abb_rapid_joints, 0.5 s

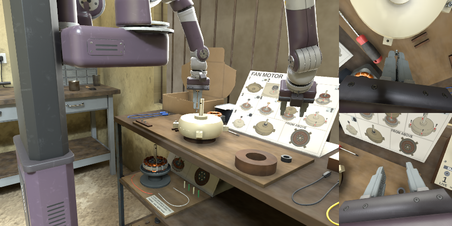R joints 26 71 -8 101 104 35 22, 554 -296 168, 55 35 -76, 54 -84 0, 46. L joints -13 58 23 75 -1 24 62, 490 92 121, 0 1 -100, -75 67 1, 8. Torso joints 879. Base. Camera -242 -705 352, 57 78 -24, 81 -59 1
T_ROB_R: MoveAbsJ [26.4,71.5,-7.5,101.1,103.5,34.7,22.2], vmax, fine, tool0;
T_ROB_R: g_MoveTo 45.6;
T_ROB_L: MoveAbsJ [-12.8,57.8,23.2,74.9,-1.0,24.4,62.1], vmax, fine, tool0;
T_ROB_L: g_MoveTo 7.7;
Set_torso [879.5];
Set_base [0.0,0.0,0.0];

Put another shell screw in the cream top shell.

T_ROB_R: MoveAbsJ [26.4,71.5,-7.5,101.1,103.5,34.8,22.2], vmax, fine, tool0;
T_ROB_L: MoveAbsJ [-15.1,62.6,21.6,69.6,-0.2,26.2,60.5], vmax, fine, tool0;
T_ROB_L: g_MoveTo 0.0;
Set_base [0.1,0.1,0.0];
